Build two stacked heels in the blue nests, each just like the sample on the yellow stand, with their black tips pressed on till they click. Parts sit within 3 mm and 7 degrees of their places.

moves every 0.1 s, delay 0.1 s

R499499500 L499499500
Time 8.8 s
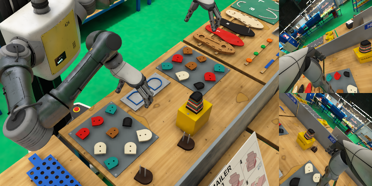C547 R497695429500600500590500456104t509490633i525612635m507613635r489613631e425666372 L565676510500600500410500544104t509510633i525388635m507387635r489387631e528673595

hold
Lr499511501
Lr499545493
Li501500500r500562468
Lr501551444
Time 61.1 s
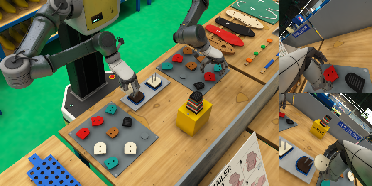C547 R490730469500600500573500431049t513517634i526583635m507582635r488547560e388688453 L589745510500600500400500507069t512492634i526407636m507407635r489456572e580685600

R517501519t500521496 L500503501t501497500i500502500m500503500
R518504519t500521496 L500511501t500496501i500501500m500501500
R514506516t500521496 L499516501t501490500i500504500m500504499r500500498
R508506510t500521496 L499515501t500499500i500501500m500502500r501500500
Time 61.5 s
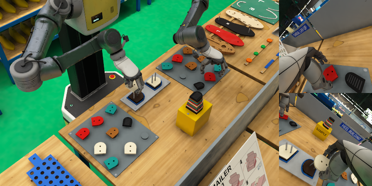C547 R496731475500600500573500431049t513517634i526583635m507582635r488547560e398692452 L589747510500600500400500507065t512490634i526408636m507408635r489456572e580686600

R502506505t500521496 L499511502t500499500i500504500m500504500
R500505502t500521496 L499507502t500497500i500504500m500505500r500500501
R499504501t500521496 L499503501i500505500m500505500
R500503501t500521496 Lt501496500i500505500m500505500
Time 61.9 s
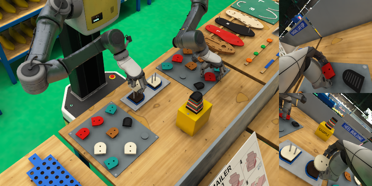C547 R498734477500600500573500431049t513517634i526583635m507582635r488547560e401695452 L589752510500600500400500507056t513485634i526412636m507413635r490456571e579689600

R500502501t500521496 Lt501496500i500505500m500505500
R500502501t500521496 Lt500501500i500506500m500499500
R499502501t500521496 Lt500497500i500502500m500501500
Rt500521496 Lt501489499i499504499m500505499r500500498
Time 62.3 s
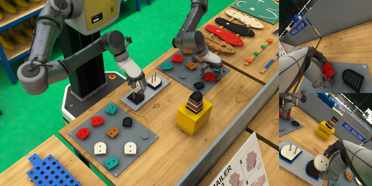C547 R498736477500600500573500431049t513517634i526583635m507582635r488547560e401696452 L589753510500600500400500507051t513484634i526417636m507416635r489456572e579690600

Rt500521496 Lt502480497i499507499m500509498r500500497
Rt500521496 Lt502479496i499509498m500510497r500500497
Rt500521496 Lt502479496i499511498m500511497r500500497
R500504501t500521496 Lt501479496r500500497
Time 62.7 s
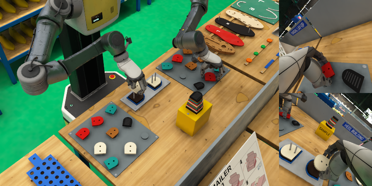C547 R498736477500600500573500431049t513517634i526583635m507582635r488547560e401696452 L589753510500600500400500507048t513481634i526418636m507417635r489456569e579690600

R500516501t500521496 L500499501t501479496r500500497
R500527501t500521496 Lt501479496r500500497
R500532501t500521496e498519503 Lt501479496r500499497
R499527501t500513498i499493499m500494498 Lt501479496r500499497e500497499
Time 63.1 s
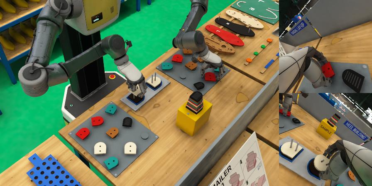C547 R498742477500600500573500431049t513517634i526583635m507582635r488547560e401701453 L589753510500600500400500507048t513481634i526418635m507417635r489456565e579690600

R499516501t500502500i500499500m500499500 Lt501479496r500499497
R499506501t500499500i500501500m500501500 Lt501479496m499511498r500499498
Lt501479496
Ri500501500m500501500 L499497501t501479496r500498499
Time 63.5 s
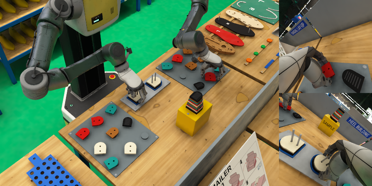C547 R498750477500600500573500431052t513515634i526584635m507583635r488547560e400705454 L589752510500600500400500507048t513481634i526418635m507417635r489455561e579689600

Rt500499500i500501500m500501500 L499492501t501479496
R500495501t500497500i500503500m500503500 L496485500500501500500t501479496
R500484501500499500500t499494500i500506500m500506500r500498504 L486478497t501479496
R499471500500497500500t499496500i500505500r501497507 L473475493500503500500t501479496
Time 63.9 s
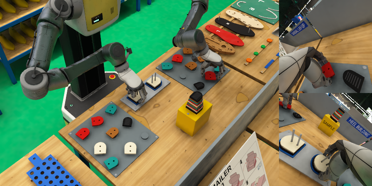C547 R498750477500600500573500431055t513514634i526586635m507585635r488547560e400705453 L589750510500600500400500507048t513482634i526418635m507417635r489453560e580687600

R498459498500493500500t500499500r501497507 L458478488500508500500t501479496
R494457490500489500500r500499506 L448482486500512500500t501479496
R486467475500487500500r500500504 L445484485500514500500t501479496
R479482461500487500500 L444486484500514501500t501479496e490490476
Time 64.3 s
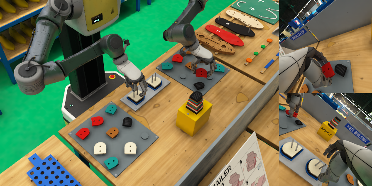C547 R497736475500600500579500438063t512511634i526591635m507590635r489544568e397694452 L573741506501600500401501517048t513482634i526418635m507417635r489453560e578684595

R475495454500487500500 L444486483500514501500t501479496
R474504452500487500500r500500501 L445486484500514500500t501479496
R475508452500487499500e462480513 L446486485500515500500t501479496
R476508452500487499500e470480512 L446487485500515501500t501479496
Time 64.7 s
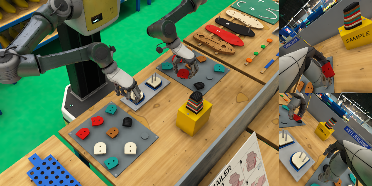C547 R488732458499600500589501455063t512511634i526591635m507590635r489544571e377683456 L550735498501600500407501536048t513482634i526418635m507417635r489453560e573681585

R475508453499488500500 L445488485500514501500t501479496
R475509452499488500500e491495506 L444492485500514501500t501479496e479496470
R475508452499487500500e492493504 L444493484500514500500t501479496
R474509452500487500500e498496501 L446497485500514500500t501479496
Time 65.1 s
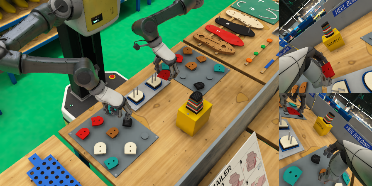C547 R478736437500600500596500471063t512511634i526591635m507590635r489544571e367676460 L528731492500600500416500555048t513482634i526418635m507417635r489453560e565678573

R475508453499487500500e504501498 L454498487500511500500t501479496
R477509455499487500500 L465498491499508501500t501479496
R480510461499486500500 L477499495t501479496
R485509472500487500500 L487498498t501479496
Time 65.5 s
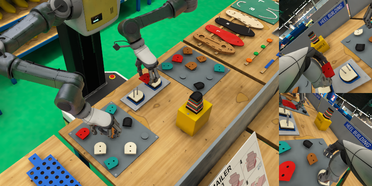C547 R467741417500600500599500490063t512511634i526591635m507590635r489544571e367676460 L508730486501600500426500567048t513482634i526418635m507417635r489453560e556677563

R491509485499489501500 L494499500t501479496
R496507495499492501500 Lt501479496
R499503500 Lt500479496
R500500501 Lt500479496
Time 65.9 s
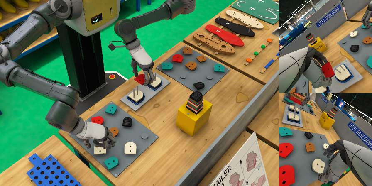C547 R463745409500600500600500506063t512511634i526591635m507590635r489544571e370681458 L505730485500600500427500568048t513482634i526418635m507417635r489453560e554677561

Lt500479496m500511497
Lt500479496
Lt500479496
Lt500479496
Lt500479496
Lt500479496
Lt500479496
L498499499t500479496
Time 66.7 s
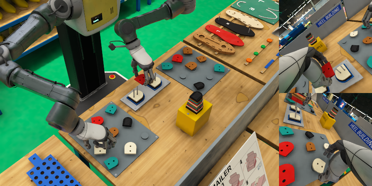C547 R463745408500600500600500506063t512511634i526591635m507590635r489544571e371681458 L505730485500600500427500568048t513482634i526418635m507417635r489453560e554677561

L491499492t500479496
L485500486t500479496
L483503485t500479496
L487505488t500479496
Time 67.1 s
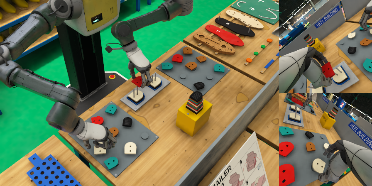C547 R463745408500600500600500506063t512511634i526591635m507590635r489544571e371681458 L501731480500600500427500568048t513482634i526418635m507417635r489453560e551678558

L493506493t500479496
L497505498t500479496
L499505501t500479496
L499504502t500479496
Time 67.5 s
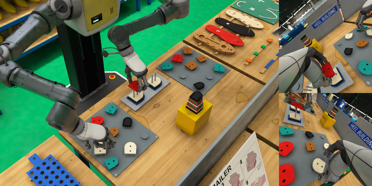C547 R463745408500600500600500506063t512511634i526591635m507590635r489544571e371681458 L498733477500600500427500568048t513482634i526418635m507417635r489453560e547679555

L500503502t500479496
L500503501t500479496m499511497
L500503501t500479496
L500502502t500479496
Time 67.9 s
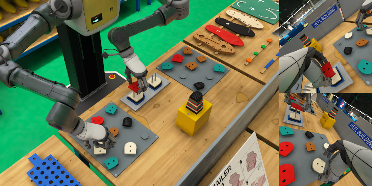C547 R463745408500600500600500506063t512511634i526591635m507590635r489544571e371681458 L498735477500600500427500568048t513482634i526418635m507417635r489453560e547681555

Lt500479496
Lt500479496
L500499501t500479496
Lt500479496
L500502501t500479496
L500512502t500479496e498505498
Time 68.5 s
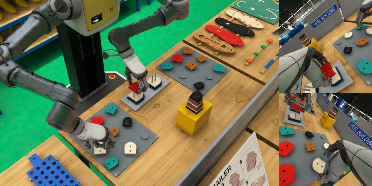C547 R463745408500600500600500506063t512511634i526591635m507590635r489544571e371681458 L498736477500600500427500568048t513482634i526418635m507417635r489453560e547681555

L500523502t500479496e498511499
L500527501t500479496i500510499
L500525501t500486498i500507499m500507498
L499516502t500497500i500502500m500502500
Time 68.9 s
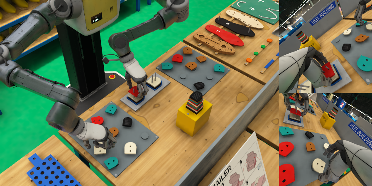C547 R463745408500600500600500506063t512511634i526591635m507590635r489544571e371680458 L498744477500600500427500568048t513482634i526418635m507417635r489453560e546685555

L499506502500500500500t500501500i499500500m500499500
Li499499500
Li500499500m500499500
L500499501t500501500i500499500m500499500
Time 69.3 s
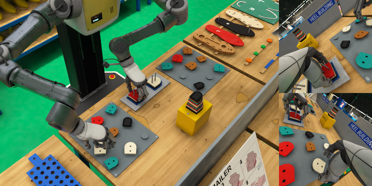C547 R463745408500600500600500506063t512511634i526591635m507590635r489544571e371680458 L498748478500600500427500568051t513484634i526417636m507416635r489453560e546688555

L500496501t500502500i500497500m500498500
L500485501t499506500i500494500m500494500r500501503
L502473502500498500500t499507500i500492500m500493500r500501505
Re503502499 L507462505500496500500r500501506e504478502
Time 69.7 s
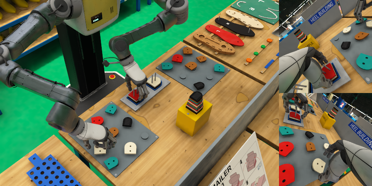C547 R463745408500600500600500506063t512511634i526591635m507590635r489544571e371680458 L498745477500600500427500568060t512488634i526412636m507411636r489454562e546687555

Re503502499 L517460509500495500500t500502500r500501506e510476507
L532470516500494500500r500502505e521483517
L544484521500493500500r500502504e529492525
L551494524500493500500e532499530
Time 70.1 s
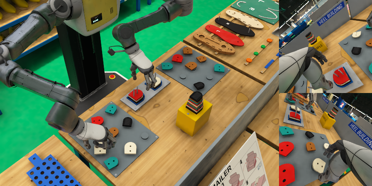C547 R463745408500600500600500506063t512511634i526591635m507590635r489544571e371680458 L507732482500600500422500562067t512491634i526408636m507408635r489456570e551678558

Re502503499 L552498525500493500500e531500533
L551500525501493500500e530500534
L551502525501493500500e527503534
L551502524500494499500e523503534
